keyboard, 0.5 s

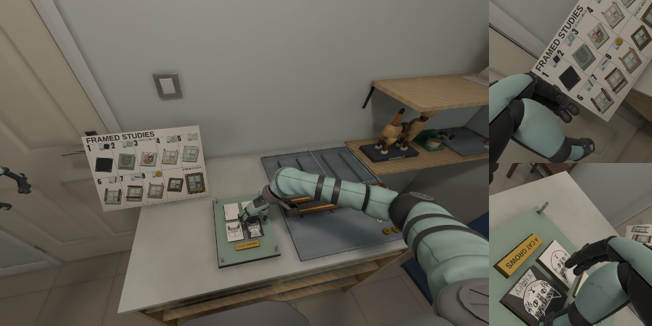R 37 591 334, 0 100 0, -98 0 -19, 62, tips 13 2 105, 20 76 106, 5 78 105. L -525 355 257, 0 100 0, -5 0 -100, 30, tips 12 -18 104, 17 -61 105, 4 -61 105. Base. Head -12 42. Camera 667, 0 69 72, 100 0 0

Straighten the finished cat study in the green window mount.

R> d1 f9 s1
